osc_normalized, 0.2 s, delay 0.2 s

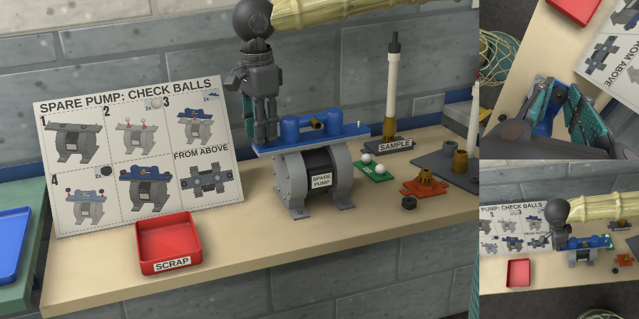R 610 296 989, 0 0 -100, 97 22 0, 28. Camera -312 551 1406, 87 -19 -45, -25 -96 -8

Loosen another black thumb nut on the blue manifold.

[-0.002, -0.002, 0.001, 0.011, -0.005, 0.626, 0.66]
